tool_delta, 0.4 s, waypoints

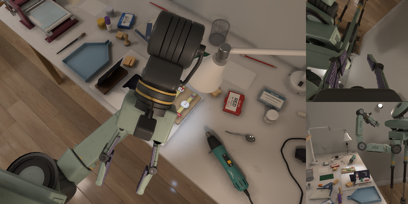R -68 413 72, -37 62 -69, 93 24 -28, 58. Base. Camera 1635, -4 88 47, 100 4 0

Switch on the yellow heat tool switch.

R580590497467527468500 B500500500
